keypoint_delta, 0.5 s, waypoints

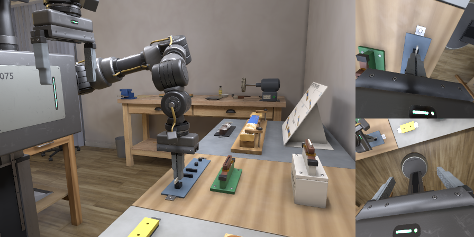R -222 5 519, 0 100 0, -38 0 -93, 110. L -5 292 675, 0 100 0, -93 0 37, 2. Base. Camera 339, 0 19 98, 100 3 0

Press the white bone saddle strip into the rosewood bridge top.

R499500500 L554451518504500498496500502 B500500500
